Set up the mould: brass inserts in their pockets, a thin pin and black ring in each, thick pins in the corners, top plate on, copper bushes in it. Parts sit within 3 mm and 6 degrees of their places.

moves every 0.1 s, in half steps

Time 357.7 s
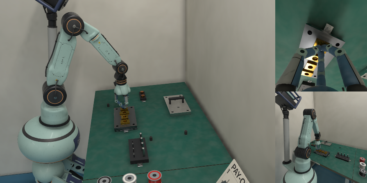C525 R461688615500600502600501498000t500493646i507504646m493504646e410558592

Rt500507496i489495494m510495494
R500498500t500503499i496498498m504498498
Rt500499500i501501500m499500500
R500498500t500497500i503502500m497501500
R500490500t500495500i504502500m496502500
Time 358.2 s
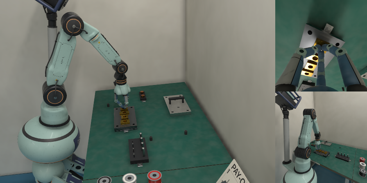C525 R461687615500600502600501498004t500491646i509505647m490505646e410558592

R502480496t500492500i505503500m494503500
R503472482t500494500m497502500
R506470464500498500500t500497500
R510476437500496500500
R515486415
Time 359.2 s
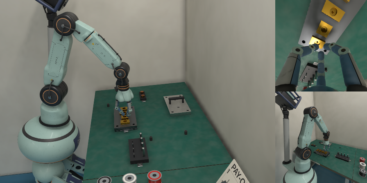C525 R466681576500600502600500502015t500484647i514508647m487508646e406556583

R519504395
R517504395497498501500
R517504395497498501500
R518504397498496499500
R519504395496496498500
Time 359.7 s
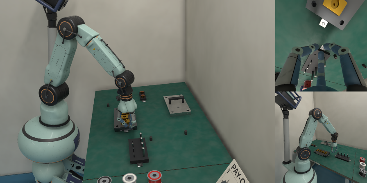C525 R470681551500600502600500505015t500484647i514508647m487508646e413559575

R517504395
R516506401498498499500
R516512414498496499500
R512518434
R508524460
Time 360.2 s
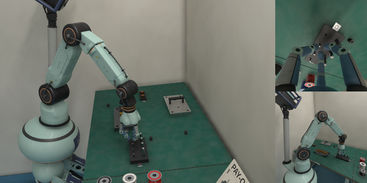C525 R474684525500600501600500508015t500484647i514508647m487508646e420565564

R502530484
R499530497
R500526500
R500516500
hold
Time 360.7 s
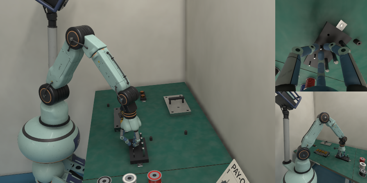C525 R474691524500600500600500508015t500484647i514508647m487508646e424568562

R499500502
hold
Rt500505500i495497500m504498500
R500502500
R500504500t500505500i495497499m504498500
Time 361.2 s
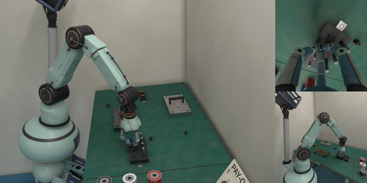C525 R474691524500600500600500508007t500489647i510506647m490506646e424568562

Rt500505500i495497499m504498500
Rt500505500i495497500m504498500
Rt500505500m504497500
Rt500503498i496498497m504497497
Rt500506495i491495493m509494493
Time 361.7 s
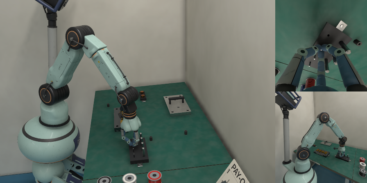C525 R474691524501600500600499508001t500492647i507504647m492505647e424568562

R500500500t500510493i486492490m514492490
R500490500i487493491
R500478500m512493492
R499470502
R498468510
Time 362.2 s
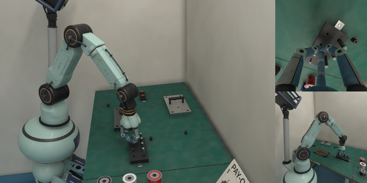C525 R474686524501600500600499508000t500492646i506503646m492504646e422566563

R494466532
R489468558
R486474583
R484482597
R481488605
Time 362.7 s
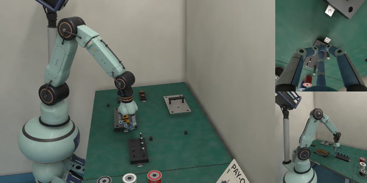C525 R471679544501600500600499508000t500492646i506503646m492504646e414560573

R481490606
R481490606
R481492605501500503500
R482492607
R482492609
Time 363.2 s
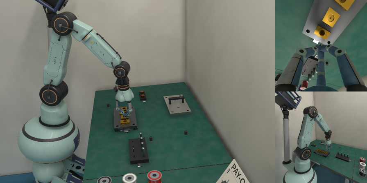C525 R466677574500600499600500508000t500492646i506503646m492504646e404555582

R482492607
R481494605
R483496595
R485500585
R490508561
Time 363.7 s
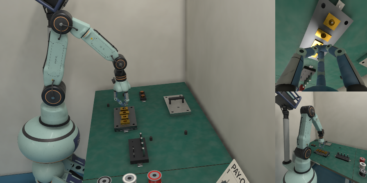C525 R462676599500600499600500508000t500492646i506503646m492504646e400554586

R494514536
R498510516
hold
hold
hold
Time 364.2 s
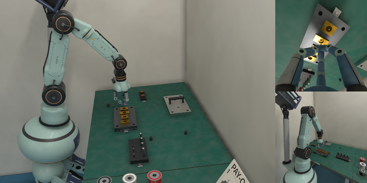C525 R462677602500600500600500508000t500492646i506503646m492504646e401554587

R502512501498500504500i488495493
R501524503496500505500
R501530503496500505500
R502530501498498504500
R500524500
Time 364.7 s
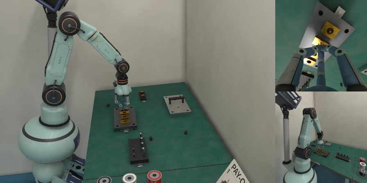C525 R462684603496600498600504508000t500492646i506504646m492504646e407556589

R500516500499500502500
R500512500
R500510500
R500510500
R500512500
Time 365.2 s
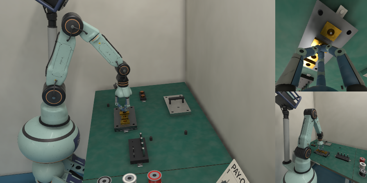C525 R462687603496600498600505508000t500492646i506504646m492504646e411558589

R500510500
hold
hold
hold
R500498500t500505498i494497497m507496497
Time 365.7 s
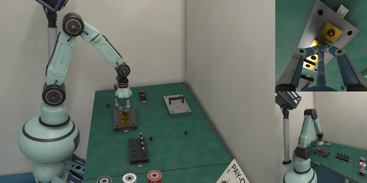C525 R462688603496600498600505508000t500492646i506504646m492504646e412558590

Rt500499500i499500500m501500500
R500498500t500498500i502501500m498501500
R500498500t500496499i503502499m497502499
R500490500t500495500i505503500m495503500
R501480498t500495500i505503500m495503500
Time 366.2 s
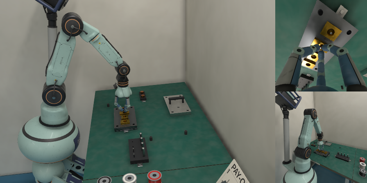C525 R462686603496600498600505508010t500487646i510506646m488507646e411558589

R502472486501500498500i504502501m498501501
R505470467
R509476441
R514484417t500499501
R518494404501500498500
